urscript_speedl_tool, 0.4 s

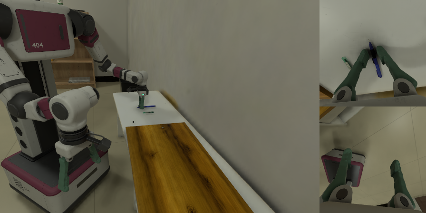R -199 391 354, 0 100 0, -43 0 -90, 100. L -93 495 1040, 0 100 0, -32 0 95, 22. Camera 510, 3 43 90, 100 -7 0

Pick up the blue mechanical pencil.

speedl(in_tool([0.000, 0.000, 0.000, 0.00, 0.00, 0.00]), a=5) # right
rq_move(0) # right
speedl(in_tool([-0.001, 0.000, 0.000, 0.00, 0.00, -0.02]), a=5) # left
rq_move(252) # left
